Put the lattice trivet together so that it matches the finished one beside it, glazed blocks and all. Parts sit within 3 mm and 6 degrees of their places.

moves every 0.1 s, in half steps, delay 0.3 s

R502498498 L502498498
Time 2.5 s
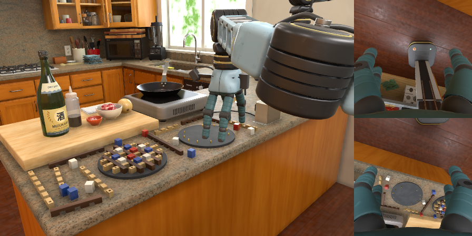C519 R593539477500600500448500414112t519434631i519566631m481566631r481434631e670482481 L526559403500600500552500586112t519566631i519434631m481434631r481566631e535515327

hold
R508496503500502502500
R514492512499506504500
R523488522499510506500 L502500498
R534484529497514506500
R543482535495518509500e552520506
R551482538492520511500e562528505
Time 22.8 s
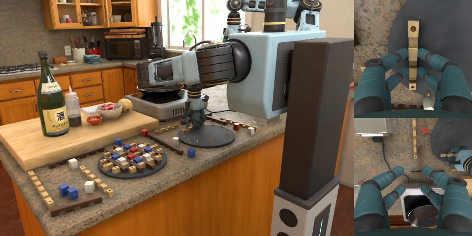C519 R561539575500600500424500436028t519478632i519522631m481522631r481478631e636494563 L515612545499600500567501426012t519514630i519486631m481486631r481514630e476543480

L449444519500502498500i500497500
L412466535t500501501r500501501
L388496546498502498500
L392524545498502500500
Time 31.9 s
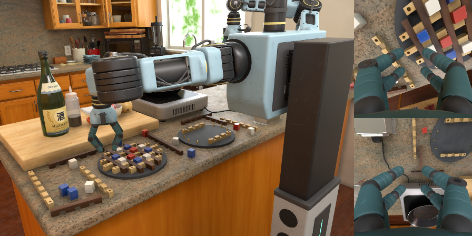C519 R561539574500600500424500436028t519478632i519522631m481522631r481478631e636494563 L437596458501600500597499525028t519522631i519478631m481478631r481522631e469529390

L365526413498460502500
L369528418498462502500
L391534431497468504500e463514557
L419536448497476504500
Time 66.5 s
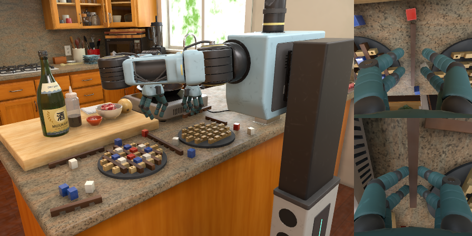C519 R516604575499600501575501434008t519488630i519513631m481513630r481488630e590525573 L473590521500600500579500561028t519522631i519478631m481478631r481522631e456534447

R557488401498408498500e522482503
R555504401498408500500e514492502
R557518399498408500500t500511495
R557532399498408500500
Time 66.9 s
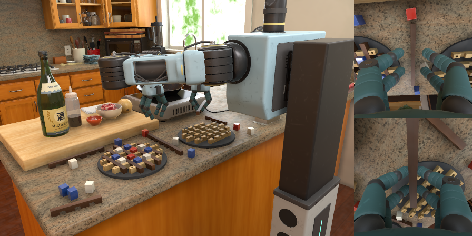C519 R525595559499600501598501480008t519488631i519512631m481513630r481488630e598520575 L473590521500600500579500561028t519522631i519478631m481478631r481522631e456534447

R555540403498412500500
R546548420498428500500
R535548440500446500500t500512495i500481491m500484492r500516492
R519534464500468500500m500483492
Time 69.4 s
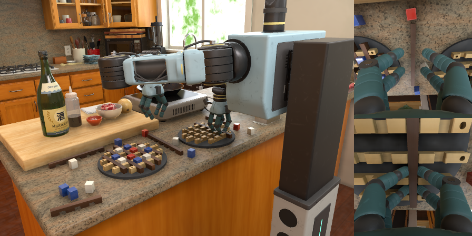C519 R542613530499600500574501567008t519488630i519512631m481512630r481488630e595527575 L473590521500600500579500561028t519522631i519478631m481478631r481522631e456534447

Rt500508496i500487494m500489495r500511495
R502500498t500502499i500497499m500497499r500503499
R502498498t500498500i500502500m500502500r500498500
R502494498t500497500i500504500m500504500r500497500
R502478500t500493500i500507500m500507500r500493500e504484501
R502460502t500492500i500508500m500508500r500492500e510476501
R501444520i500506501m500505501r500494501e524466504
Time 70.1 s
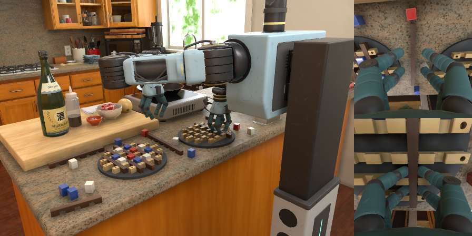C519 R542613530499600500574501567011t519487630i519514631m481514630r481487630e595527575 L473590521500600500579500561028t519522631i519478631m481478631r481522631e456534447

R501440547t500497501i500503500m500503501
R502458585500502500500
R503482618
R504502640500504498500
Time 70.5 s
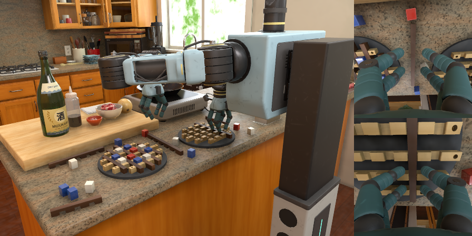C519 R541607531499600500574501567026t519479630i519521631m481521630r481479631e597523575 L473590521500600500579500561028t519522631i519478631m481478631r481522631e456534447

R505512646500504498500
R505514646
R504516640
R503524616502502498500
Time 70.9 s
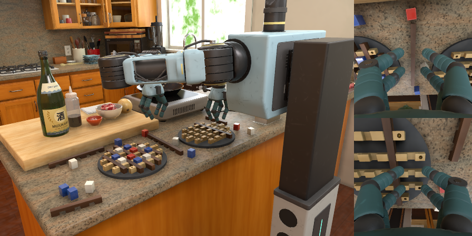C519 R541602545499600500575501567028t519478631i519522631m481522631r481478631e609521577 L473590521500600500579500561028t519522631i519478631m481478631r481522631e456534447

R504530585e492512501
R503524547502502500500
R501514520
hold
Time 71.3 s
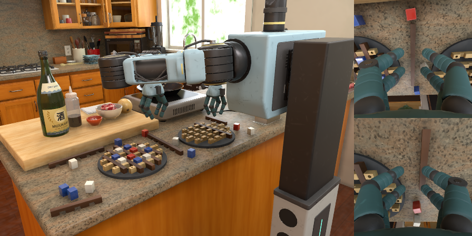C519 R542605571500600499576501565028t519478631i519522631m481522631r481478631e614524577 L474590521500600500579500561028t519522631i519478631m481478631r481522631e456534447

R500500498
hold
hold
hold
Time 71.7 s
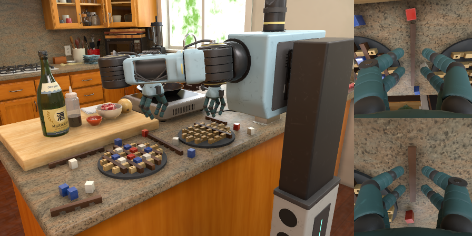C519 R542609579500600499576501565028t519478631i519522631m481522631r481478631e614525577 L473590521500600500579500561028t519522631i519478631m481478631r481522631e456534447

hold
R501498496
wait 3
R510512489
R517526480
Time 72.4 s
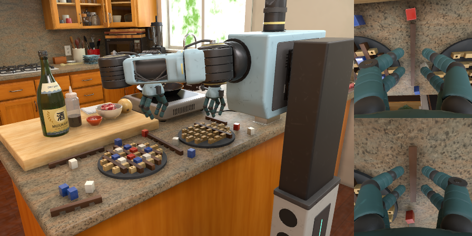C519 R542608579500600500576500565028t519478631i519522631m481522631r481478631e614525577 L474590521500600500579500561028t519522631i519478631m481478631r481522631e456534447

R517534478500500498500
R512532486
R505522493
hold
hold
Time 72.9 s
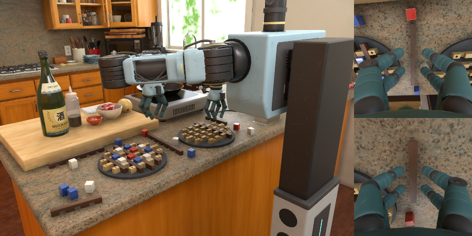C519 R544612577500600500576500565028t519478631i519522631m481522631r481478631e614526577 L474590521500600500579500561028t519522631i519478631m481478631r481522631e456534447

hold
hold
Rt500506500i500490500m500495500r500505500
hold
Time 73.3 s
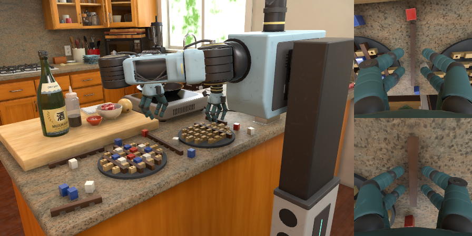C519 R545615576501600500576500565028t519478631i519522631m481522631r481478631e614527577 L474590521500600500579500561028t519522631i519478631m481478631r481522631e456534447

Rt500506500i500495500m500495500r500505500
Rt500506500i500496500m500495500r500505500
Rm500495500r500505500
Rt500502499m500498499r500502499
Rt500506497i500489496m500491496r500509496
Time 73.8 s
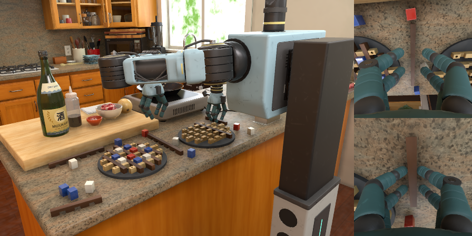C519 R545615576501600500576500565014t519484631i519514631m481517631r481483631e614527577 L473590521500600500579500561028t519522631i519478631m481478631r481522631e456534447

Rt500511494i500481491m500484492r500516492
R502492498t500512494i500480490m500483492r500517492
R502482498t500513494i500479489m500481491r500519491
R499464490t500514494i500478488m500480491r500520491
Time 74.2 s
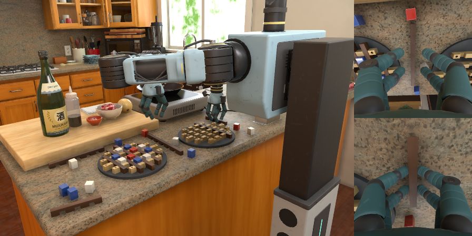C519 R545615576501600500576500565010t519487631i519513631m481513630r481487630e614527577 L474590521500600500579500561028t519522631i519478631m481478631r481522631e456534447

R498442471
R497436441500498500500i500478488
R494444404
R490462377500496500500e466474497
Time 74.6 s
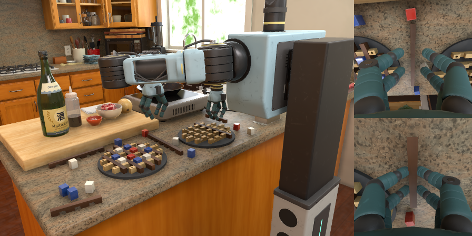C519 R545611575500600500576500565008t519488630i519512630m481512630r481488630e615526577 L474590521500600500579500561028t519522631i519478631m481478631r481522631e456534447

R490478363498496498500e448480496
R490498377498496498500
R494522406498496500500
R497532441
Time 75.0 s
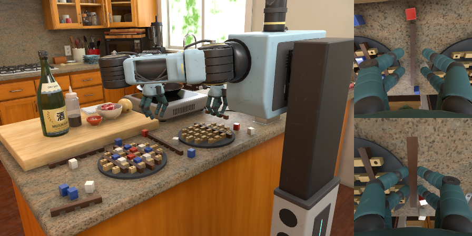C519 R543602559500600501575500566008t519488630i519512630m481512630r481488630e614522577 L474590521500600500579500561028t519522631i519478631m481478631r481522631e456534447

R500524470
hold
hold
hold
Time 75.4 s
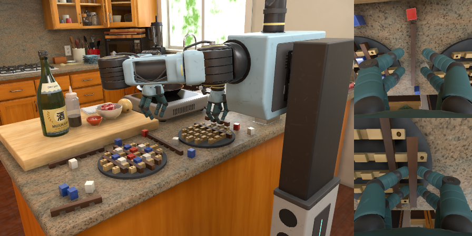C519 R541605544501600500574499567008t519488630i519512630m481512630r481488630e605521576 L473590521500600500579500561028t519522631i519478631m481478631r481522631e456534447

hold
R502500498
R504504499500502500500
R506508499
R506512499
R504514499
